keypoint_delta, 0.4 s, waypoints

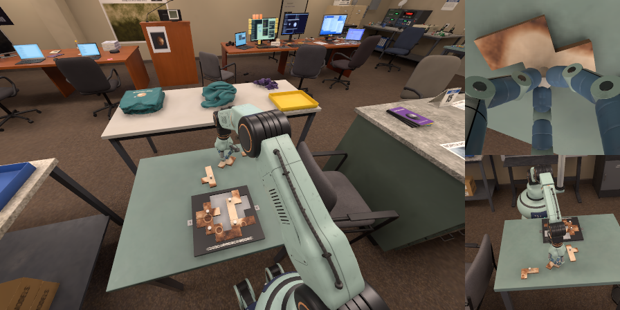R -45 628 597, -1 100 0, -95 -1 -31, 7, tips 0 -10 146, 11 6 145, -10 5 146. Base. Camera 663, 0 71 70, 100 0 0

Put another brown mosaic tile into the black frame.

R500463500494501498506501502t500512494i484491490m516491490 B500500500
